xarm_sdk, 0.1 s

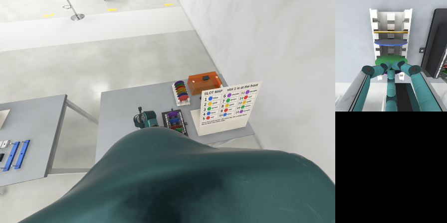R 403 70 930, 0 0 -100, -57 -82 0, 4, tips 0 -9 153, 9 5 152, -10 6 153. Base. Camera 91 -17 1720, 44 -13 -89, -28 -96 0
arm.set_servo_cartesian([402.9, 70.1, 929.7, -179.9, -0.1, -34.5])
arm.set_gripper_position(21)
arm.move_thumb(0.0, -8.5, 153.0)
arm.move_index(9.0, 5.2, 152.3)
arm.move_middle(-10.0, 5.7, 153.1)
base.move(0.0, 0.0, 0.0)

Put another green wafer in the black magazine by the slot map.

arm.set_servo_cartesian([403.6, 69.9, 979.6, -180.0, -0.1, -34.5])
arm.set_gripper_position(2)
arm.move_thumb(0.0, -2.2, 147.9)
arm.move_index(-2.0, -1.3, 145.8)
arm.move_middle(5.7, -2.8, 144.1)
